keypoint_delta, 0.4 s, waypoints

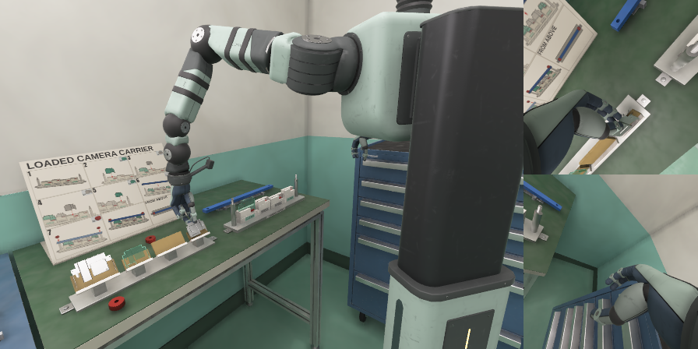R 383 210 1021, 0 100 0, -22 0 98, 46, tips 13 10 105, 20 69 105, 5 68 105, -8 34 56. L -210 313 696, 42 82 -38, 61 -57 -55, 1, tips 12 -32 105, 20 -45 105, 6 -46 105, -8 -34 51. Base. Camera 391, -1 25 97, 100 4 0

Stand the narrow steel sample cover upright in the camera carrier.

R500500500500500500500500500t500499500i500500500r500500500 L513453511493510509498503504t500494498i499504499m500503499r500499499
